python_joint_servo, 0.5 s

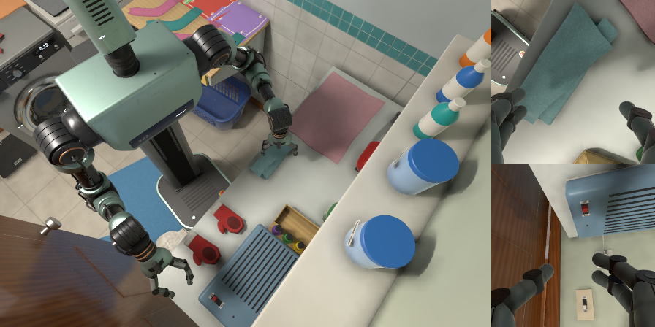R joints -4 12 137 7 -83 -81, 511 -260 1109, 77 0 -64, 0 100 0, 45, tips 0 -32 145, 12 31 146, -12 30 146. L joints -18 38 130 33 -97 -115, 345 329 958, 14 2 -99, 74 66 11, 111, tips 0 65 146, 12 -64 147, -12 -64 147. Torso joints 836. Base. Camera 616 -87 2033, -28 24 -93, 65 76 0
right.servo_j([-0.065, 0.204, 2.388, 0.121, -1.441, -1.422])
right.gripper.move(0.045)
right.move_thumb(0.000, -0.032, 0.145)
right.move_index(0.012, 0.031, 0.146)
right.move_middle(-0.012, 0.030, 0.146)
left.servo_j([-0.316, 0.665, 2.269, 0.578, -1.696, -2.011])
left.gripper.move(0.111)
left.move_thumb(0.000, 0.065, 0.146)
left.move_index(0.012, -0.064, 0.147)
left.move_middle(-0.012, -0.064, 0.147)
torso.move(0.836)
base.move(0.000, 0.000, 0.000)

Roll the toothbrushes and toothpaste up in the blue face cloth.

right.move_index(0.012, 0.031, 0.147)
right.move_middle(-0.012, 0.031, 0.146)
left.servo_j([-0.315, 0.626, 2.221, 0.594, -1.743, -2.391])
left.gripper.move(0.105)
left.move_thumb(0.000, 0.062, 0.146)
left.move_index(0.012, -0.062, 0.147)
left.move_middle(-0.012, -0.062, 0.147)
